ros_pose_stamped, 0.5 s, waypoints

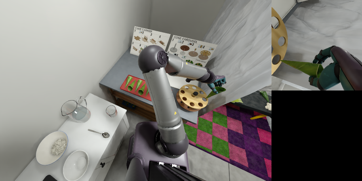R 410 -333 250, -41 -67 -62, 85 -52 0, 35, tips 16 22 124, 24 70 125, 7 72 125, -10 42 56, -22 42 51. Base. Head 8 58. Camera 10 164 760, 52 7 -85, 14 -99 0
pose: {position: {x: 0.4098, y: -0.3327, z: 0.2495}, orientation: {x: 0.785, y: 0.438, z: -0.383, w: 0.214}}
gripper: {position: 0.0346}
thumb: {thumb_x: 0.0155, thumb_y: 0.0216, thumb_z: 0.1239}
index: {index_x: 0.0240, index_y: 0.0702, index_z: 0.1250}
middle: {middle_x: 0.0068, middle_y: 0.0722, middle_z: 0.1249}
ring: {ring_x: -0.0100, ring_y: 0.0425, ring_z: 0.0563}
little: {little_x: -0.0218, little_y: 0.0417, little_z: 0.0512}
base: {forward: 0.0000, left: 0.0000, turn_left: 0.000}
head: {pan: 0.141, tilt: 1.012}

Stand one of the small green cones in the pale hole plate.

pose: {position: {x: 0.4065, y: -0.3328, z: 0.1966}, orientation: {x: 0.792, y: 0.440, z: -0.367, w: 0.210}}
gripper: {position: 0.0193}
thumb: {thumb_x: 0.0157, thumb_y: 0.0275, thumb_z: 0.1229}
index: {index_x: 0.0237, index_y: 0.0673, index_z: 0.1244}
middle: {middle_x: 0.0067, middle_y: 0.0692, middle_z: 0.1240}
ring: {ring_x: -0.0106, ring_y: 0.0420, ring_z: 0.0569}
little: {little_x: -0.0212, little_y: 0.0409, little_z: 0.0514}
base: {forward: 0.0000, left: -0.0001, turn_left: 0.000}
